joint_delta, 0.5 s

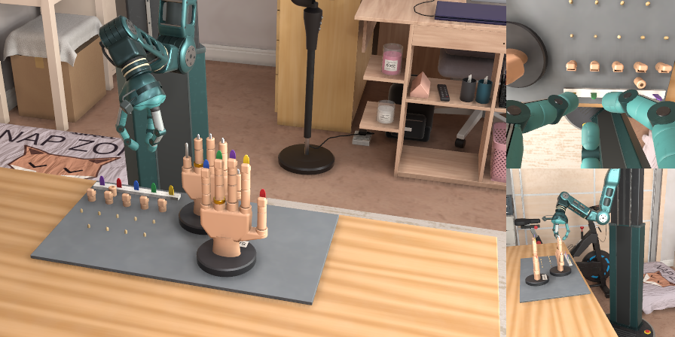R joints 54 7 119 38 -104 125, 338 -265 1024, 3 -2 -100, -96 -29 -2, 28, tips 0 -22 152, 19 11 152, -19 11 153. Torso joints 832. Base. Camera 1778 -823 1792, -76 44 -48, 50 87 1

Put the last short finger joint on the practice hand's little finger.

R630511349542427220501i500500500m500500500 B500500500
